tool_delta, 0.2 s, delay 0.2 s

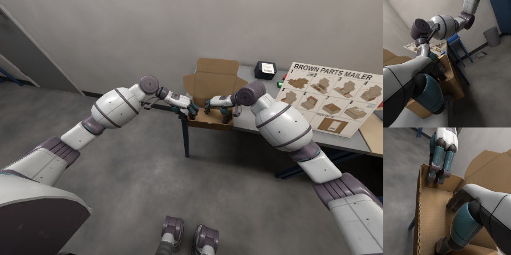R 137 578 453, 0 100 1, -78 -1 63, 91, tips 22 2 153, 30 113 155, 5 115 154. L -17 559 432, 33 94 -4, -93 33 14, 19, tips 22 -44 151, 30 -83 155, 5 -83 155. Base. Camera 1380, 0 84 54, 100 0 0

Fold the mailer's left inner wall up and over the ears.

R501497516500501499498t499501500i501499500m500497501 L497498502491501500499t500500500i500502500m500501500 B500500500
